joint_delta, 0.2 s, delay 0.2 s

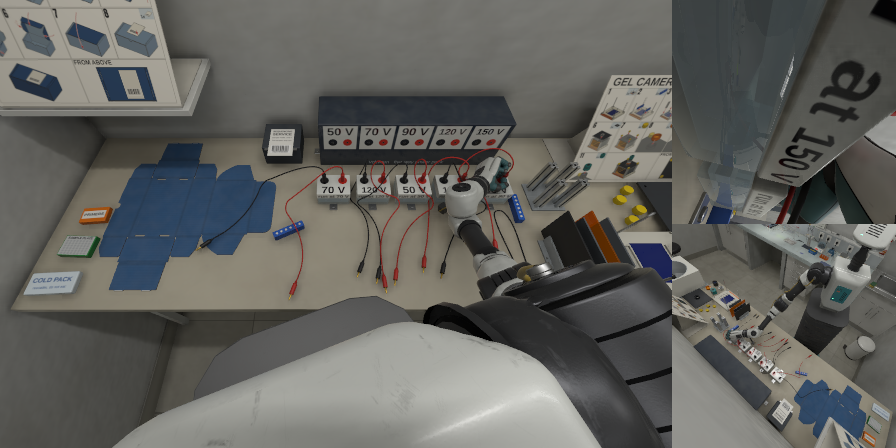R joints 6 31 49 -69 -49 51, 372 -673 66, -27 -91 -32, 92 -34 17, 0, tips 14 38 105, 18 58 110, 7 45 62, -10 44 56, -22 42 51. Torso joints 429. Base. Head -20 60. Camera 51 -24 715, 47 -17 -87, -34 -94 0

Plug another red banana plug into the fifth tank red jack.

R515496460474512530500t509527478i508467471m500500500r500500499l500500500 B500500500
